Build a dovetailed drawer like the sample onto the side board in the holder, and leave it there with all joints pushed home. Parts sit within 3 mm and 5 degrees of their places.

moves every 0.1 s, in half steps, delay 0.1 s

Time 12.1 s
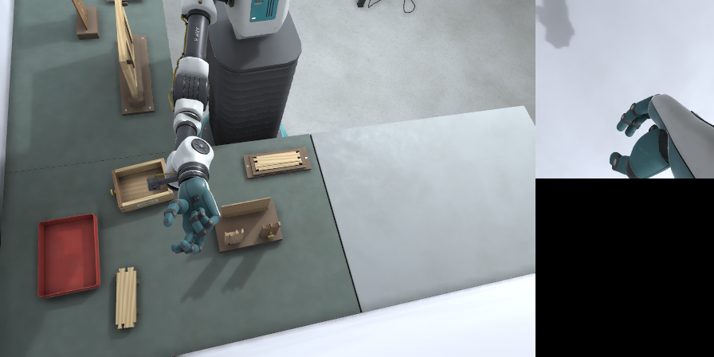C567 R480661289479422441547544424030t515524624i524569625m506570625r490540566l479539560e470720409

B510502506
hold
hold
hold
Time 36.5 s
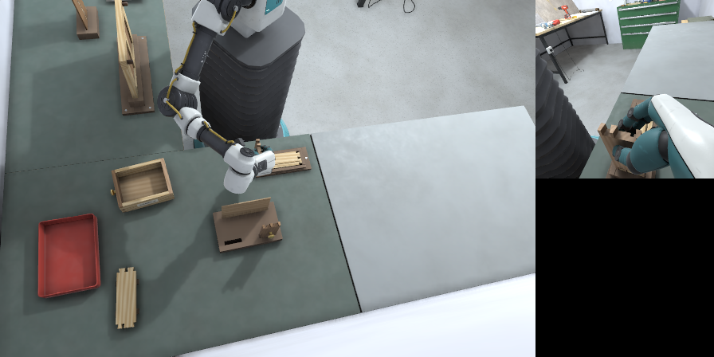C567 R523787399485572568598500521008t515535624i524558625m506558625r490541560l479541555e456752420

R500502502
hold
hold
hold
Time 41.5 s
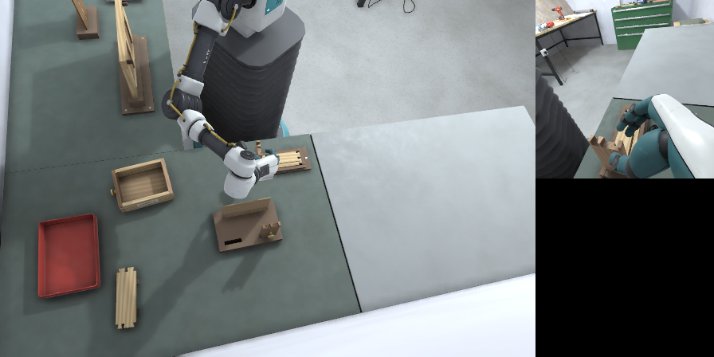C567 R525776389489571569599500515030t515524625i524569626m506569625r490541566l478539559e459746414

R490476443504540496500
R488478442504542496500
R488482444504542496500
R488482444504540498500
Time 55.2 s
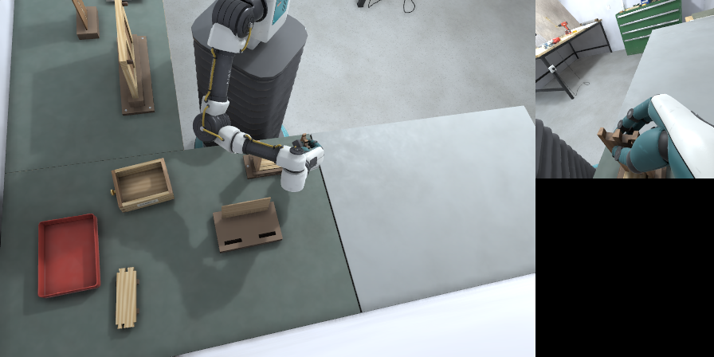C567 R565786409482560578598502521008t515534625i524557626m506558626r490542560l479540554e483764409

R500506502
R500506502
R502506502
R502506502
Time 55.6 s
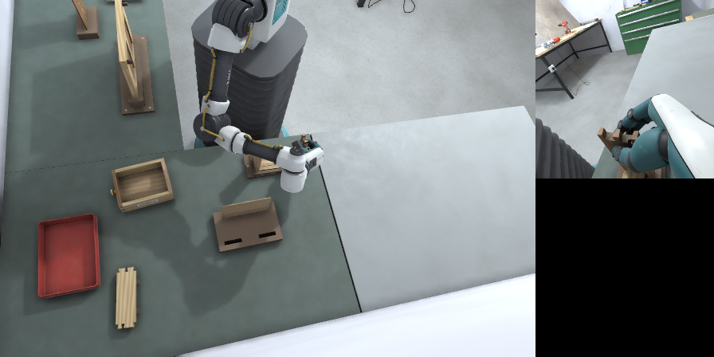C567 R565788409482560578598502521008t515534625i524557626m506558626r490542560l479540554e484764409

hold
Rt500508497
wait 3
R500498502
R500496502t499506498i499497499m500498499
Rt500502500i500499500m500499500
R500496504t500499500i500501500m500501500
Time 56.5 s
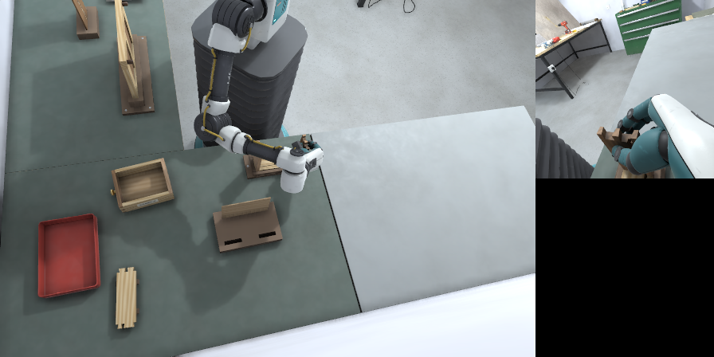C567 R565789409482560578598502521009t516534624i524557626m506558625r490542560l479540554e484765409

Rt501497500i500503500m500503500
Rt500495500i500505500m500505500
Rt500489500i500513500m500511500r500500502l500500502
Rt499493500i500510500
hold
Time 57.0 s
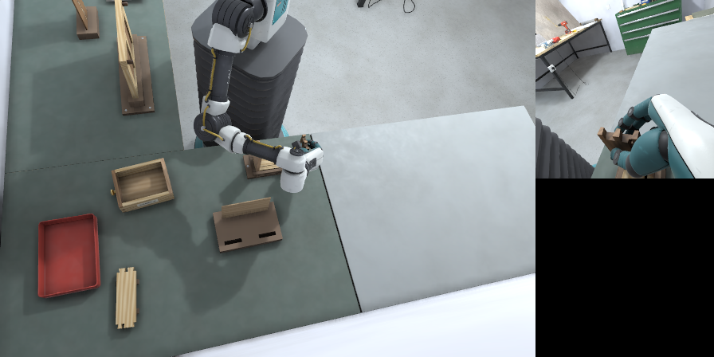C567 R565789409482560578598502521020t516528625i524563626m506563626r490541560l479540555e484765409

Rr500500502l500500502
hold
Rr499500502l500500502
Rr499500502
hold
Rl500499501
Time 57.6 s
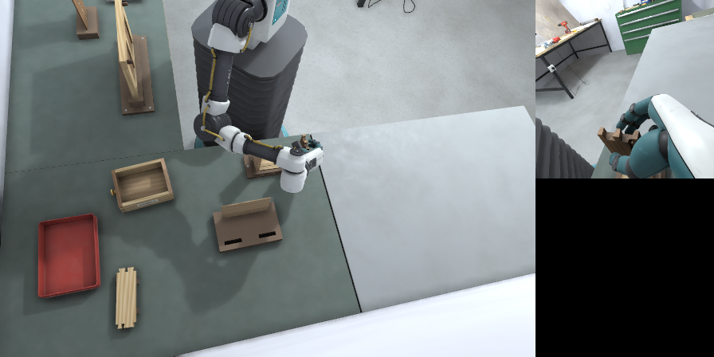C567 R565789409482560578598502521031t515524625i524569626m506570626r490541565l478540559e484765409

Rr500499501
hold
R502490498l501500501
R503480490r500500501
R504466482l501500500
R505454476
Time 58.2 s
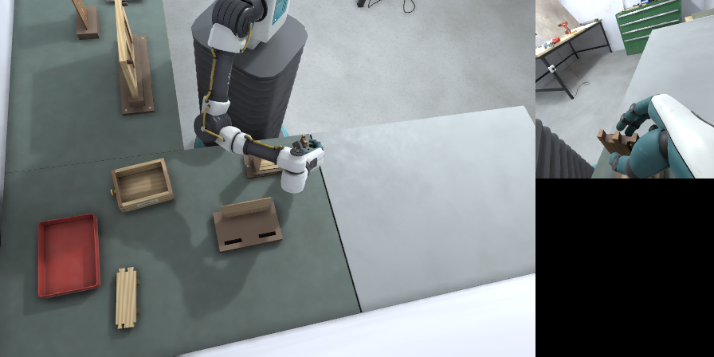C567 R565786407482560578598502521031t515524625i524569626m506570626r490541566l479539560e484763408

R507448473
R507448473
R507454477
R504462480
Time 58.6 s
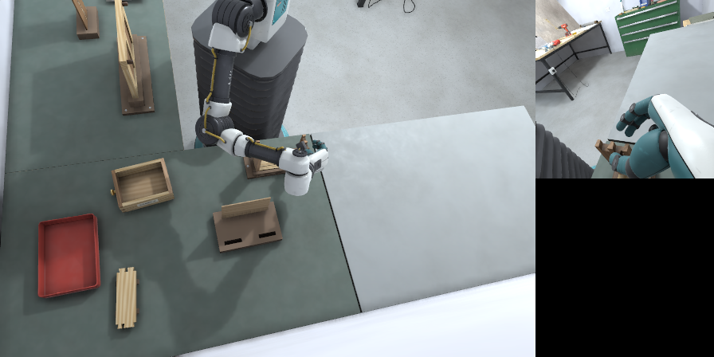C567 R566777402482560578598502521031t515524625i524570626m506570626r490541566l479539560e486760404

R503474488
hold
hold
hold
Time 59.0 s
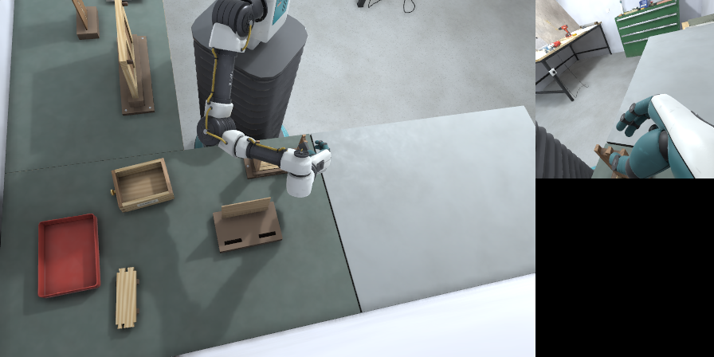C567 R567774400482560578598502521031t515524625i524570626m506570626r490541566l479539560e487758401

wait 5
Rt500499500i499502500
Rt500492501i499510502m500506501r500500503l500499501
Rt500479502i499521502m500518502r500501525l501497513
Rt500473500i498531499m499529501r498527551l499509538
Rt500472497i498523497m498525500r496557551l494540547
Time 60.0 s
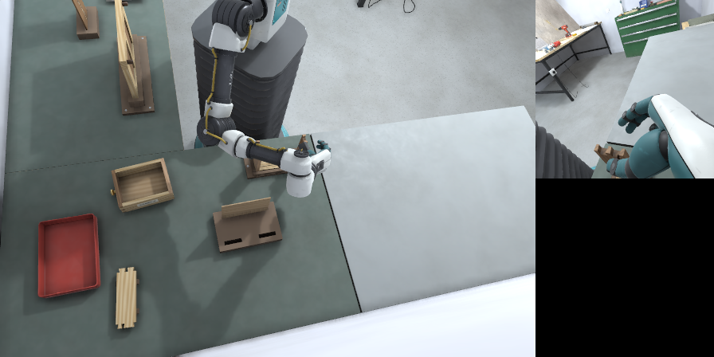C567 R567774400482560578598502521067t515506627i523590628m506586628r490541592l480536575e487758401

Ri498516496m498520498r497559531l491561531
Rr500543506l494553508
Rr501516498l498529495
Ri500501500m500502499r501509498l501511496
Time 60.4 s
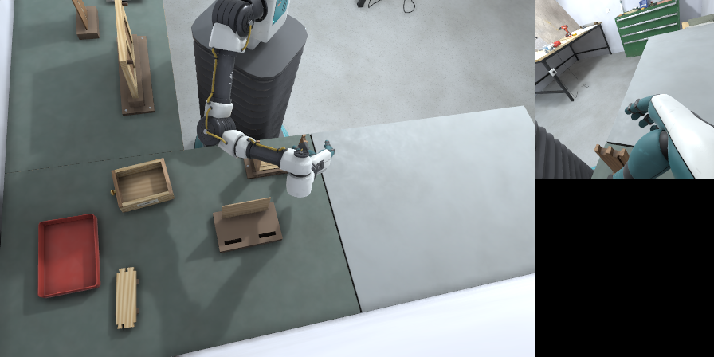C567 R567774400482560578598502521096t515488623i521606624m504605626r487603622l472598606e487758401

Rl500506497
Rr500503500l500504498
R500498500t500510501i500491501m500494500r500493500l500495502
R501496490498506500500t500517501i500488501m500488500r500487500l501491504
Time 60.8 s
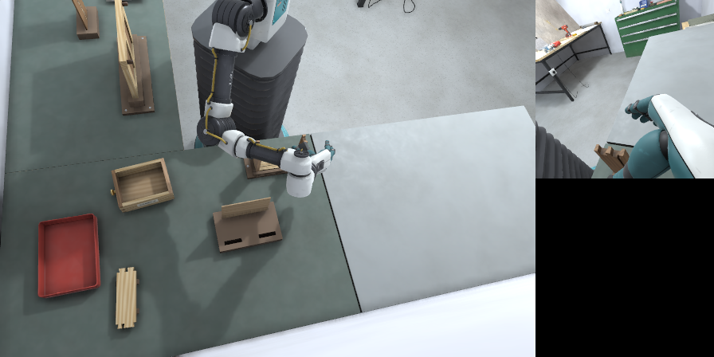C567 R567774400482560578598502521096t515490623i521604625m504605625r487606622l472603603e487758401

R501496476498512500500i500486501m500488500r500488500l501492504
R500494460500518498500t500513500i500488500m500488500r500488500l500494503
R502492450500522498500t500514500i500488500m500488500r500488500l500485503
R503492438500528498500t500515500i500489500m500488500r500488500l500490502
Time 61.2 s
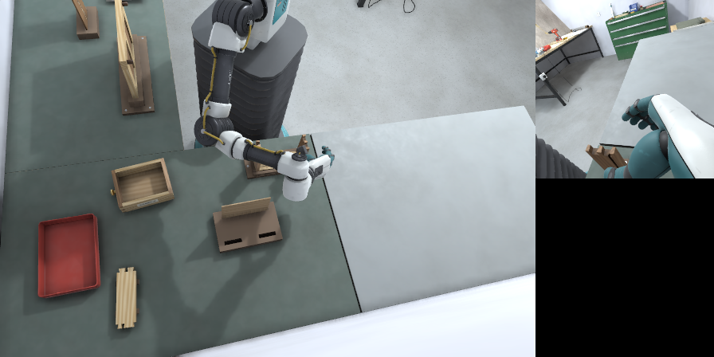C567 R567773394489561579599501513068t515507624i521589625m504591625r488591622l472594608e486756400

R506490428500532498500t500514500i500488500m500488500r500488500l500487501
R505492422500534498500t500510500i500488500m500488500r500488500l500490500
R505490420500536498500t500508500i500488500m500488500r500488500l500489500
R505492422500536498500t500507500i500490500m500488500r500488500l500490500
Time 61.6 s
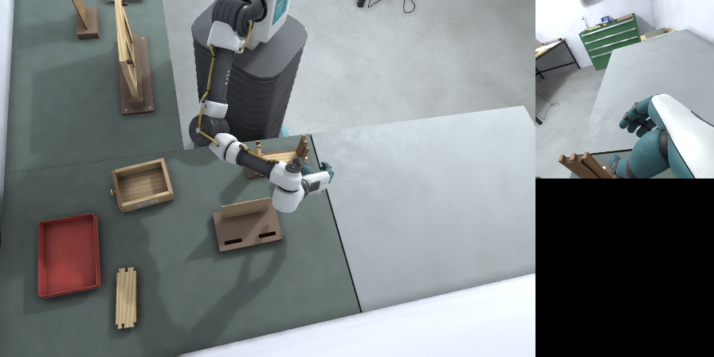C567 R569772380507560579600500492037t515522624i521574625m504576625r488576622l472576610e483750396

R504490426500534498500t500502500i500495500m500495500r500495500l500496500
R503492438498528498500t500502500i500496500m500495500r500496500l500496500
R502492448498524498500m500499500
R502494462500518498500t500504499i500497499
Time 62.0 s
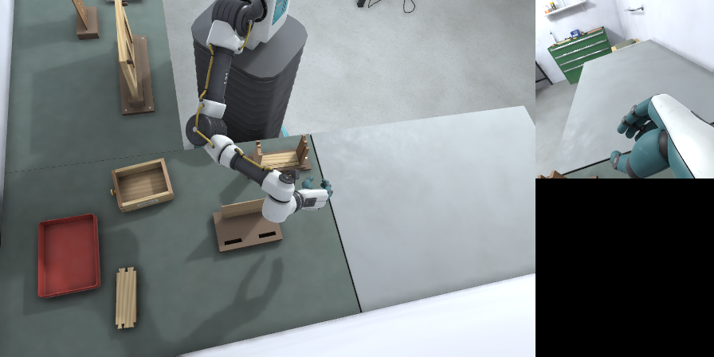C567 R571771364526560576595498469024t515527624i521566626m504567625r488567622l472569610e481746393

R503494472500514498500t500501500i500499500m500499500
R502496486500508500500t500504499i500498499m500498499
Rt500501500i500500501m500499500
Rt500499500i500501500
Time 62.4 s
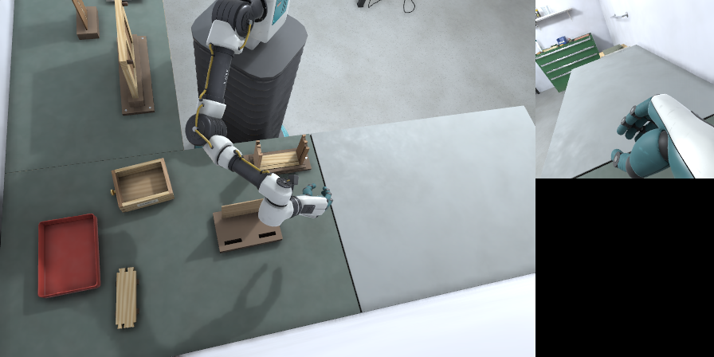C567 R571771360531560574593498463020t515530624i521564625m504565625r488566622l472568610e481745393

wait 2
B498502496
B491508484
B481517467
B473525450
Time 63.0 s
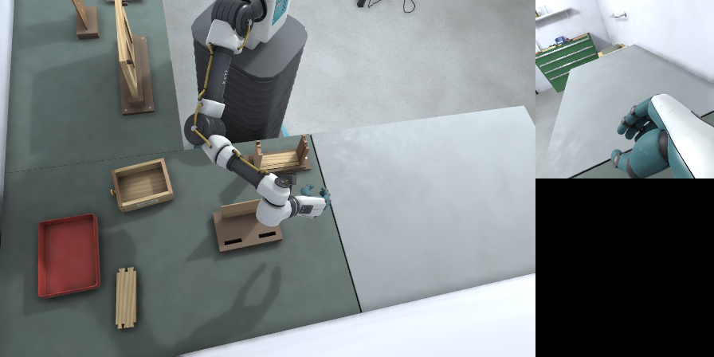C567 R567772360533559574592499460022t515528624i521565625m504566625r488566622l472568610e474745400

B467531439
B463534432
B463534433
B466532437
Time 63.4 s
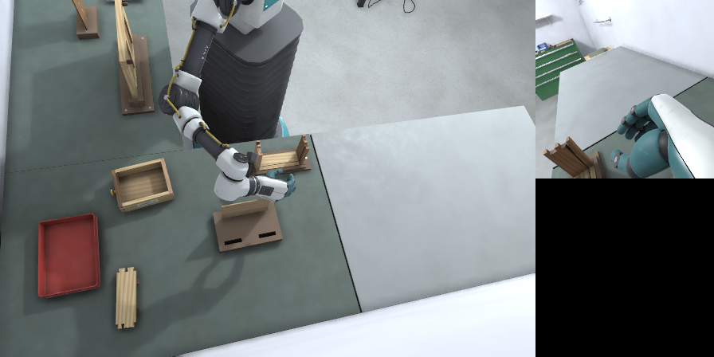C567 R535770375545560566583498445022t515528624i521565625m504566625r488566622l472568610e451745429

B472527448
B480519462
B489510479
hold
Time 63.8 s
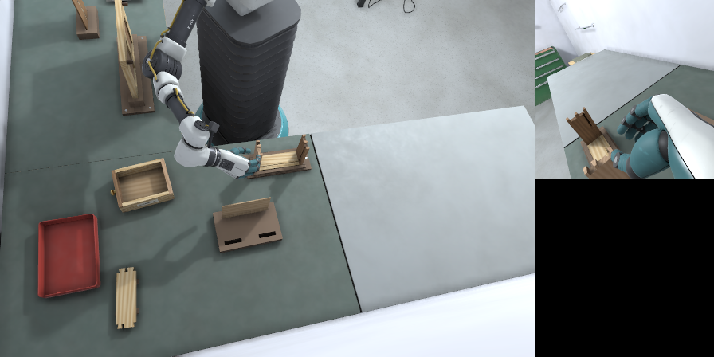C567 R514770388554560559575498433022t515528624i521565625m504566625r488566622l472568610e441746449

R503500494500500500500
R502498498
hold
hold
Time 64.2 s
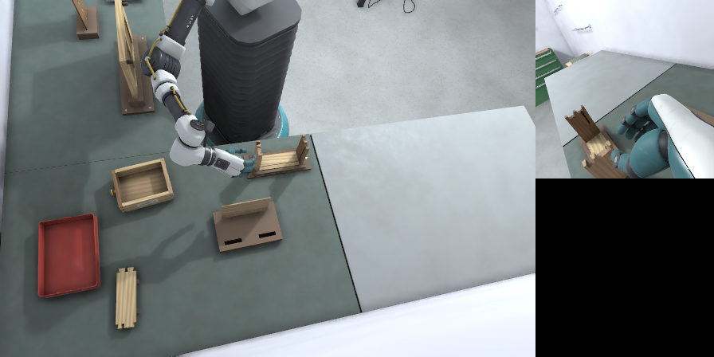C567 R513771386555560559574498433022t515528624i521565625m504566625r488566622l472568610e440745450

hold
hold
hold
R500496498
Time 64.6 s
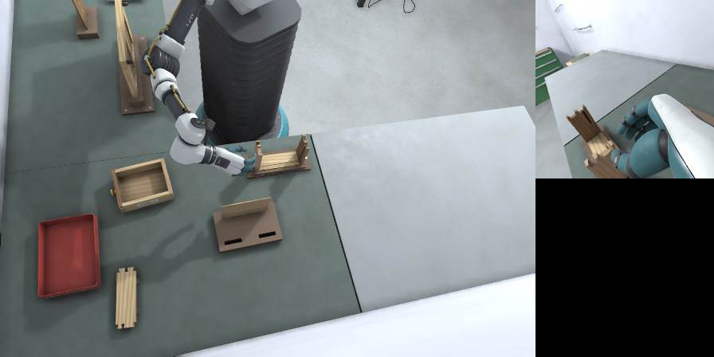C567 R514770388554560559574498433022t515528624i521565625m504566625r488566622l472568610e440745450

R495490489500506500500
R490484477500512500500
R482478460500520500500
R478478447500524498500
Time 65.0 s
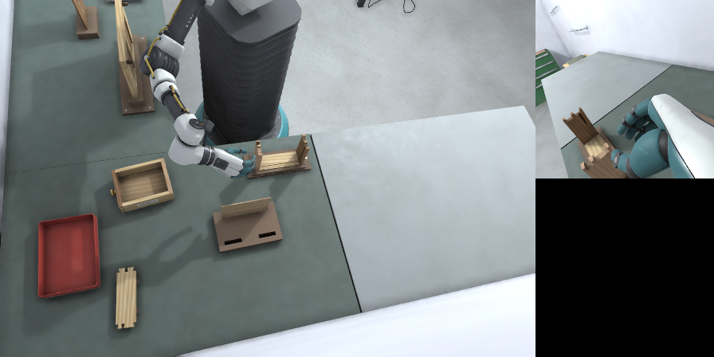C567 R512769384557560556571498429022t515528624i521565625m504566625r488566622l472568610e439744449

R471486434498530498500
R468498426498534498500
R467516420498538498500
R469530418500540496500
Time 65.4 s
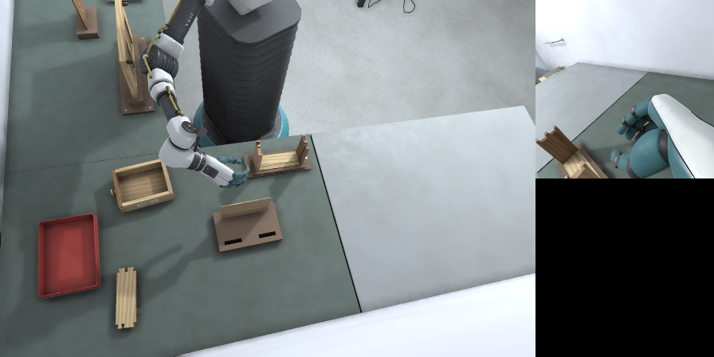C567 R507768370568559543555497417022t515528624i521565625m504566625r488566622l472568610e441742447

R469540420500538498500
R472544424500536498500
R483544438498530500500
R499542456498524500500
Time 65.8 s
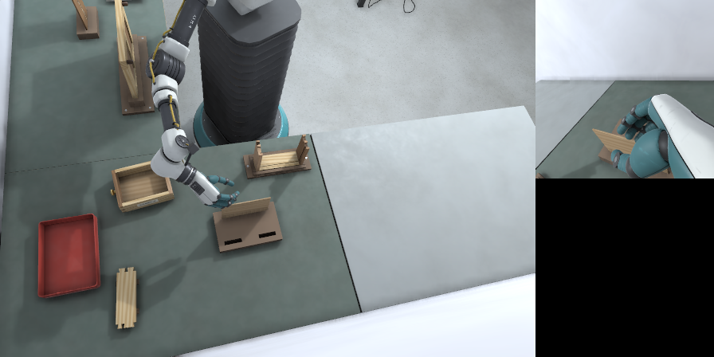C567 R501776353578557525533496406022t515528624i521565625m504566625r488566622l472568610e448744444

R515534477498516500500
R523524494
R518510504
hold
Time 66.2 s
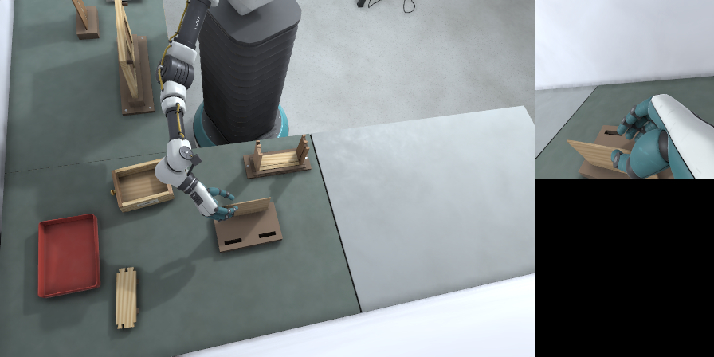C567 R503782348580557517524496403022t515528624i521565625m504566625r488566622l472568610e453746443

hold
hold
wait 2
R499494506
hold
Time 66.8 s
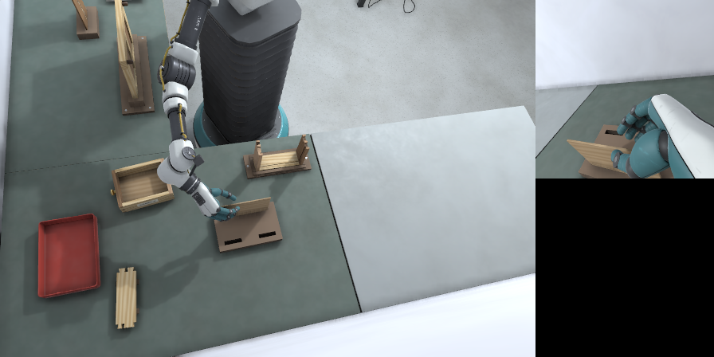C567 R504783348580557517524495403022t515528624i521565625m504566625r488566622l472568610e453746443

hold
R502494504
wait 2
R513504508
R527512511
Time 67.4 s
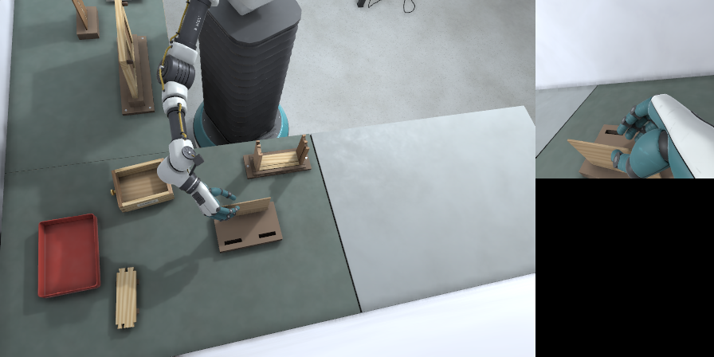C567 R504783348580557517524495403022t515528624i521565625m504566625r488566622l472568610e453747444

R537520512
R537520512
R535520512
R529516511
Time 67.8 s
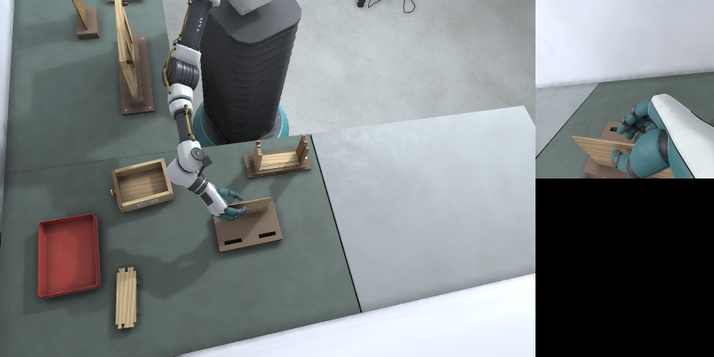C567 R511788350580557517524495403022t515528624i521565625m504566625r488566622l472568610e457750445

R517508508
hold
R502496504
Rt500504500i500496500m500495500r500495500l500494500
hold
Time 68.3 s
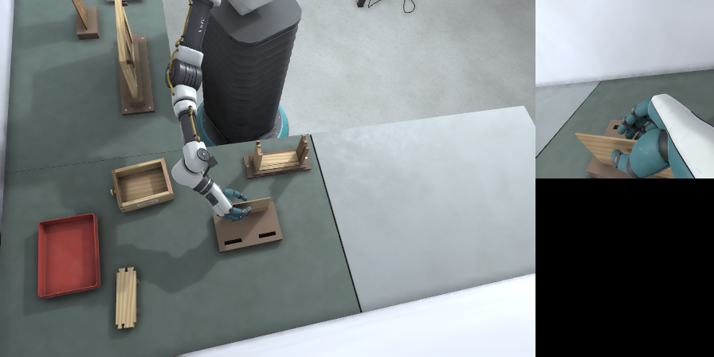C567 R514789351580557517524495403022t515528624i521565625m504566625r488566622l472568610e458751445

Ri500496500m500495500r500495500l500494500
Rt500503500i500495500m500495500r500495500l500494500
Rt500503500m500495500r500495500l500494500
Ri500495500m500495500r500495500l500494500
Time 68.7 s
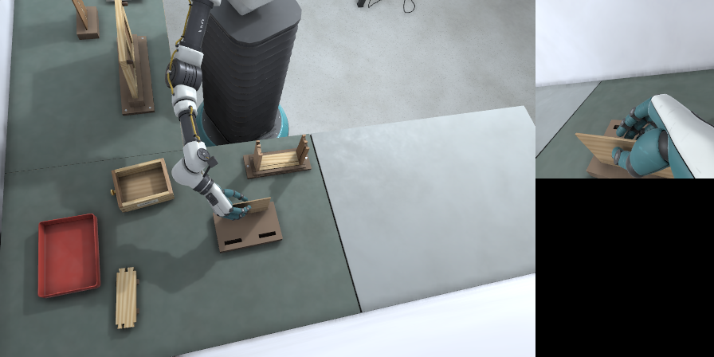C567 R514789351580557517524495403012t515533624i521560625m504559625r488559622l472560610e458751445

Rt500503501i500495500m500495500r500495500l501494499
Rt500503501i500495500m500495500r500495500
Rt500504500i500495500m500495500r500495500
Rt500506500i500496500
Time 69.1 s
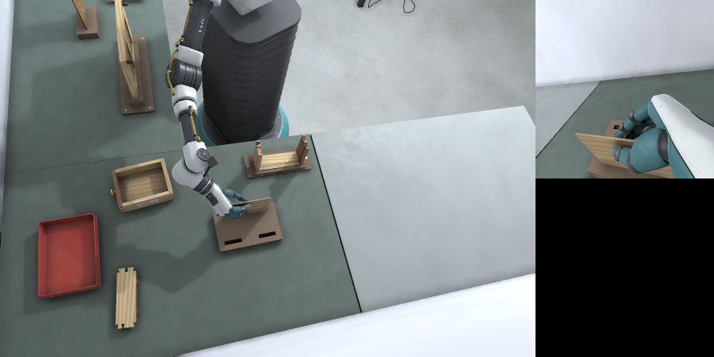C567 R514789351580557517524495403003t515536625i521554626m504553626r487553622l473553609e458751445

Rt500504498i500499499m500499499r500495500l500497500
Rt500507498i500498499m500499499r500498499
Rr500498499
Rm500499499r501497499l501500500
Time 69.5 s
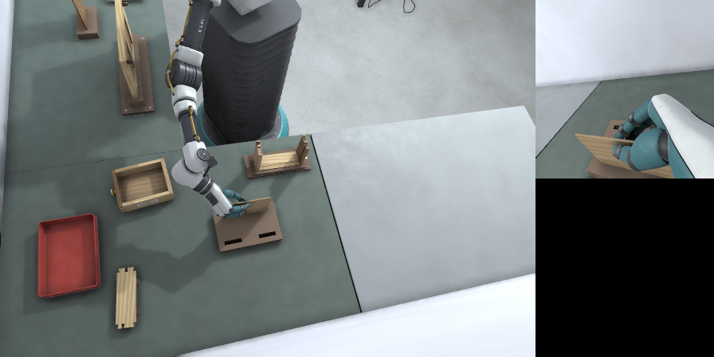C567 R514789351580557517524495403001t515536625i521552625m504552626r487552622l472551609e458751445

Rr501498499
hold
Rr500497499
Rr500498499l499500500
R500490504
R500478504
R500462504
R502452504
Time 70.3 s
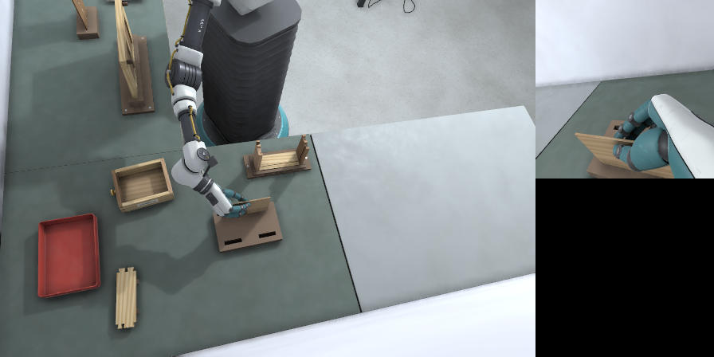C567 R514787351580557517524495403001t515536625i521552625m504553625r487552622l472552609e457751446

R505442509
R512430515
R523420531
R537414548502500500500
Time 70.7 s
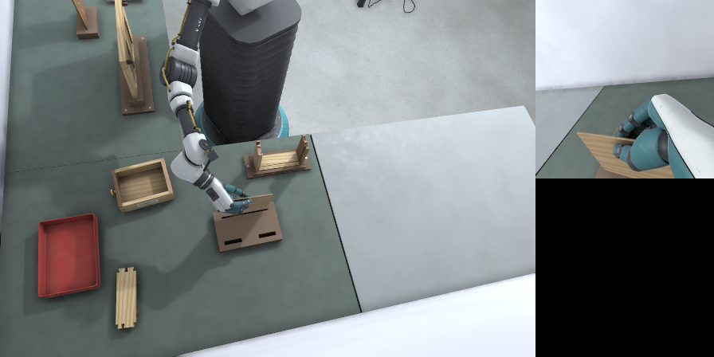C567 R515776352580557517524495403001t515537625i521553626m504552625r487551622l472552609e451751447

R549414566
R554416572502502500500
R558422579
R559430585502500500500
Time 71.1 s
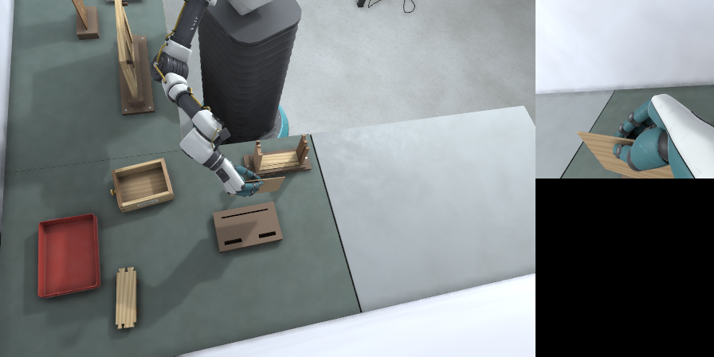C567 R523762362580558517523496403001t515537625i521553626m504552625r487551622l472552609e445751451

R558440591504500498500
R558446595
R554450597
R552450596502500500500
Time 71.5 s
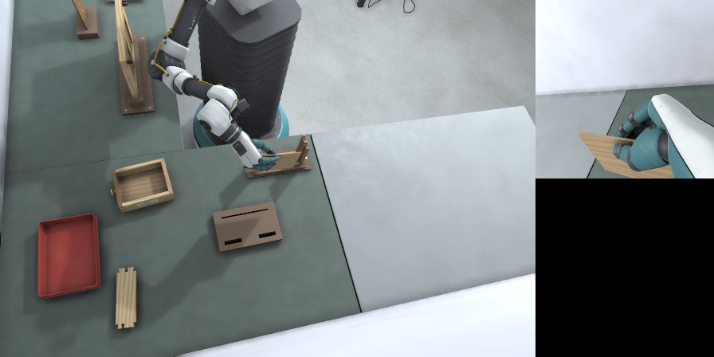C567 R534751379580557517522498403001t515537625i521553626m504552625r487551622l472552609e443754455

R544462589
R538480579502500500500
R528504555
R517522532502500500500
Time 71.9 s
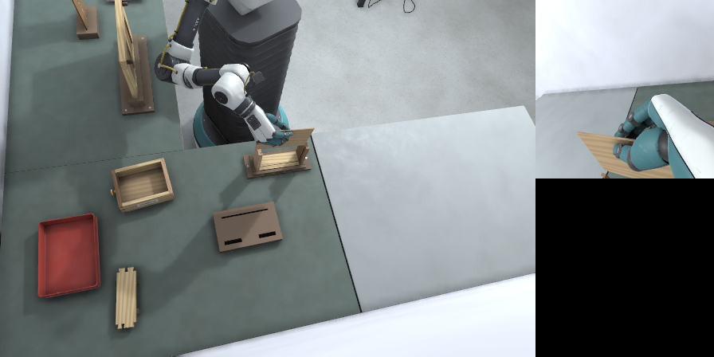C567 R542744396580557517522499402001t515537625i521553626m504552625r487551622l472552609e448761459

R507524513
R502514504
R502502502500498500500
R502498502
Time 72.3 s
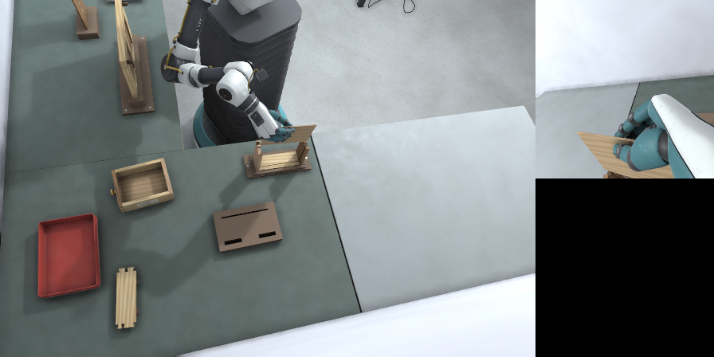C567 R544748400580557518522500402001t515537625i521553626m504552625r487551622l472552609e451765464

hold
R502498502
R502504502496498500500
R502514500492496497500
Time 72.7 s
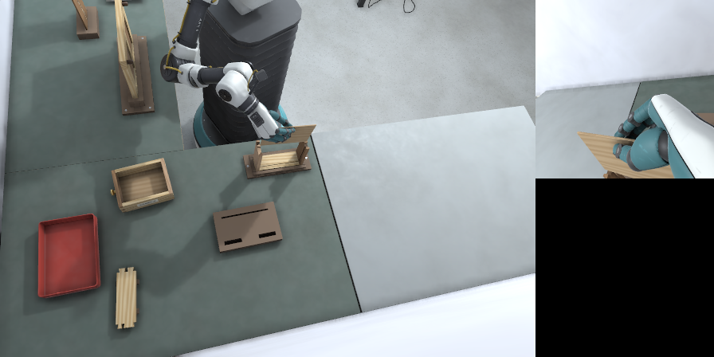C567 R544748400580557518522500403001t515537625i521553626m504552625r487551622l472552609e450765463

R502520500491494495500
R502522500491494493500
R502522502492496495500
R502522502
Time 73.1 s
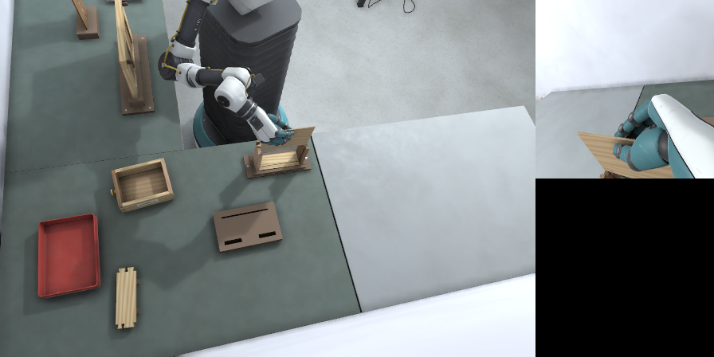C567 R544752400581556518526493404001t515537625i521553626m504552625r487551622l472552609e448766466

R502514502
hold
R502498502
hold
Rt501506498i499496498
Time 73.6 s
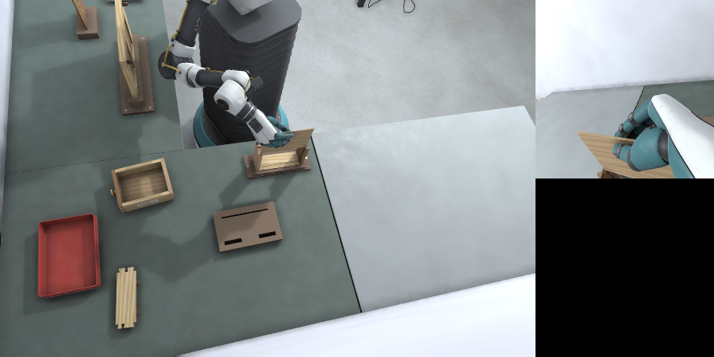C567 R544755400581555518526492404001t515537625i521553626m504552625r487551622l472552609e448767468

hold
hold
R504498502
R504498500
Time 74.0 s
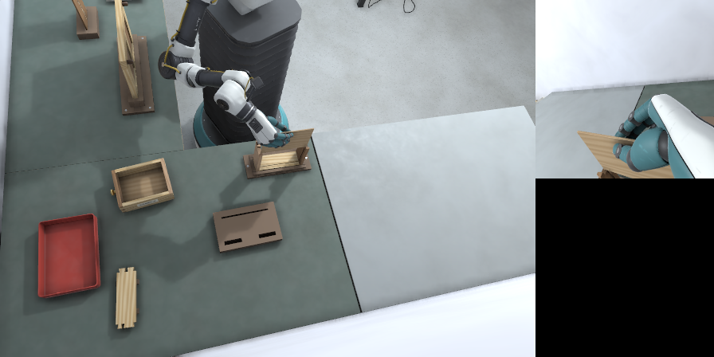C567 R544755400581555518526492404001t515537624i521553625m504552625r487551622l472552609e448767468

hold
hold
hold
R500496504496498500500
R500498504494498501500
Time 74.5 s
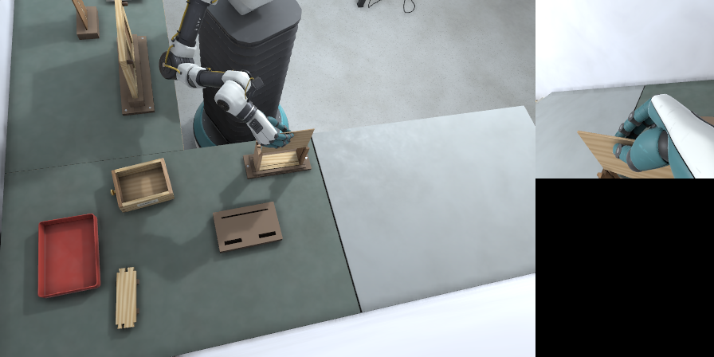C567 R544756399581555518526492404001t515537624i521553625m504552625r487551622l472552609e448767468

hold
hold
R502500502
hold
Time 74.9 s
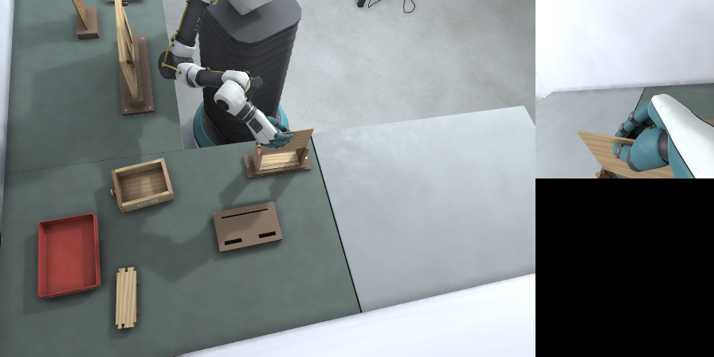C567 R544756400581556517527490404001t515537624i521553625m504552625r487551622l472552609e448767468

R500502502
hold
R502502502
hold
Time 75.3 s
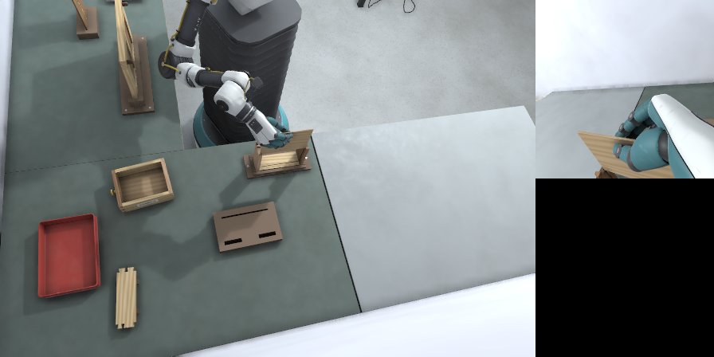C567 R544756400581556517527490404001t515537624i521553625m504552625r487551622l472552609e448767469

R502500502
R502500502
R502502502
R502502502
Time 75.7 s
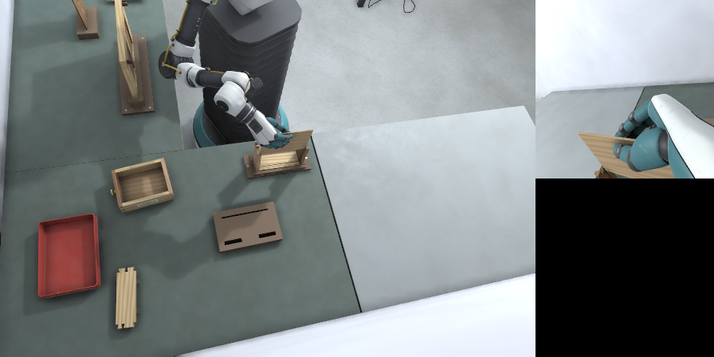C567 R544757400581556517527490404001t515537624i521553625m504552625r487551622l472552609e448768469

hold
hold
R502498502
hold
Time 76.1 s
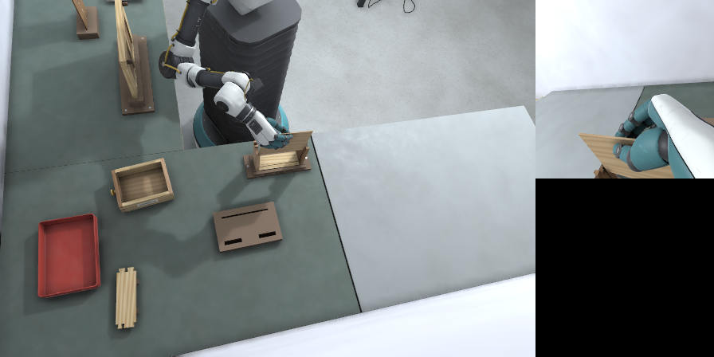C567 R544758400581556517527490404001t515537624i521553625m504552625r487551622l472552609e448768469

Rt499505498i500497499r500498499
R502494502
R502488502
R502482502
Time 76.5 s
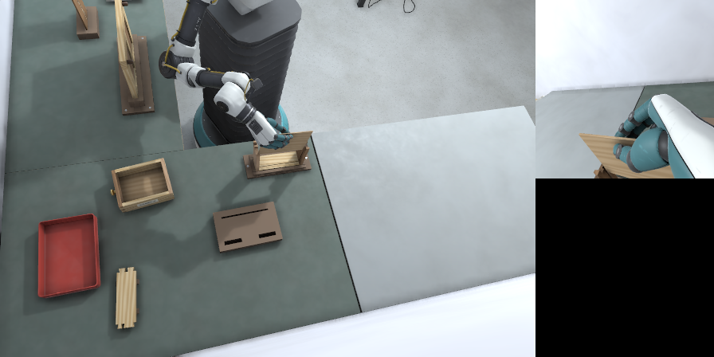C567 R544758400581556517527490404001t515537624i521553625m504552625r487550621l472552609e448768469

R502480502
R502480502t500506499m500500501r501499500
R502480502
R502484502
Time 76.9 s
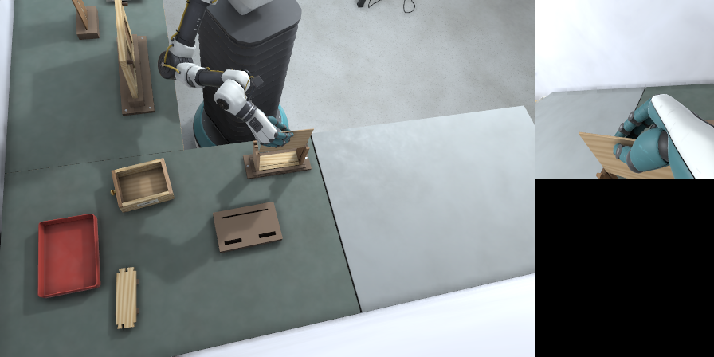C567 R544754400581556517527490404001t515537625i521553625m504553626r488550622l472552609e448767467

hold
hold
hold
R500496502500500496500
R500496502501500492500
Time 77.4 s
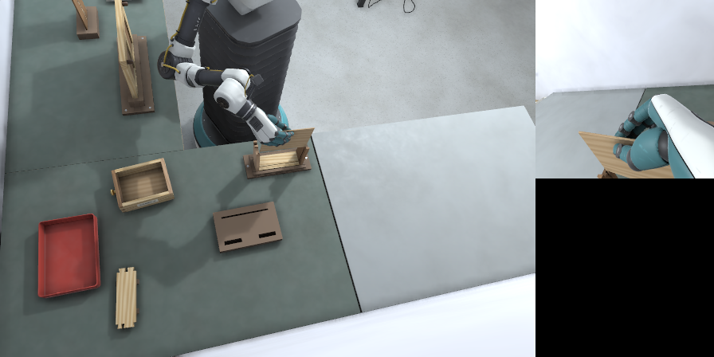C567 R544753400581556517527490404001t515537625i521553625m504553626r488550622l472552609e447766467

R500506502
R502514504
R504512504
Rm500499499r500499499
